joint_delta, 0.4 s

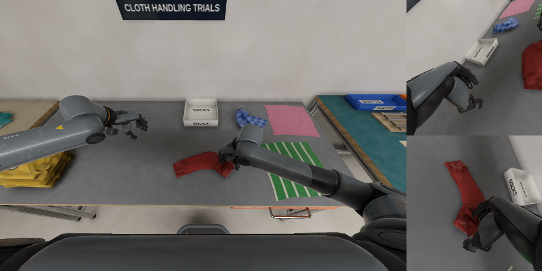R joints 23 55 -51 130 45 -77 22, 410 -124 878, -25 -25 -94, 66 67 -35, 61, tips 17 8 123, 27 85 124, 6 85 125, -16 85 121. L joints 8 97 -23 134 67 -39 29, 494 275 1009, 1 0 -100, -89 45 -1, 36, tips 17 -21 123, 26 -73 125, 6 -73 125, -15 -73 121. Torso joints 708. Base. Head 0 52. Camera 126 0 1456, 62 0 -79, 0 -100 0

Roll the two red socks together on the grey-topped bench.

R345589560573405698487501t500500500i500500500m500500500r500500500 L500500500500499500500501t500500500i500500500m500500500r500500500 B500500500 E500500
